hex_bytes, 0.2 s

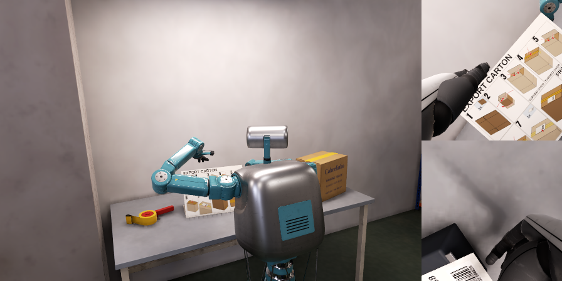R 189 770 2077, -44 33 83, 0 93 -37, 17, tips 15 24 124, 15 69 125, 6 43 74. L -81 514 1584, -1 100 9, 1 9 -100, 30, tips 55 -104 75, 27 -144 97, 4 -153 102. Base. Camera 1607, -1 21 98, 100 5 0

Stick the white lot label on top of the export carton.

7FE7EC865800800800D1E800800800800800800800800800800800800800800800B24800800800800800800800800800800800800
